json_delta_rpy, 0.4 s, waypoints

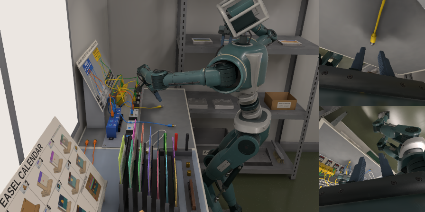R 188 -329 351, 3 28 -96, -100 3 -3, 32. L 489 -15 65, -33 -32 -89, 70 -71 0, 32. Base. Camera -242 1587 807, 38 -83 -41, -91 -42 2

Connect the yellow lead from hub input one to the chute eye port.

{"right": {"position": {"x": 0.0, "y": 0.0, "z": -0.1}}, "left": {"position": {"x": -2.3, "y": -0.7, "z": -49.9}, "rotation": {"roll": 0.5, "pitch": 0.0, "yaw": 6.1}}}
